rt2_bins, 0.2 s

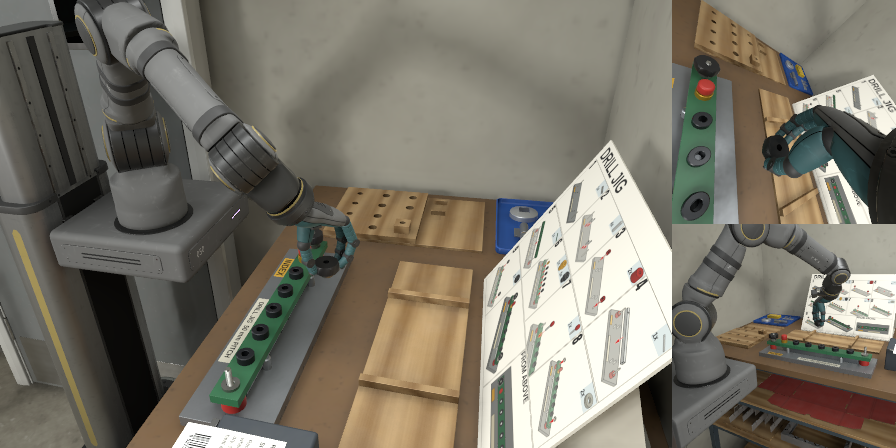R 470 -184 124, 1 0 -100, 71 71 0, 29, tips 13 18 105, 20 60 106, 6 59 105. Base. Camera 666 -793 534, -25 84 -48, 96 26 -4

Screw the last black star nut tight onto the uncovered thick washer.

0 114 95 132 128 128 130 209 128 128 128 128 128 128 128 128 128 128 128 128
